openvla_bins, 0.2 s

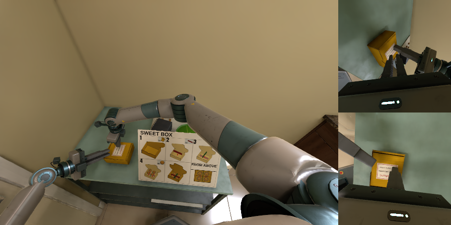R -316 202 779, -21 69 69, 9 -69 72, 0. L -349 225 701, 55 -12 82, 4 -98 -17, 11. Base. Camera 755, 0 -72 -69

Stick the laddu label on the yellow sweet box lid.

128 128 128 128 128 128 0 131 128 130 131 124 136 0 128 128 128
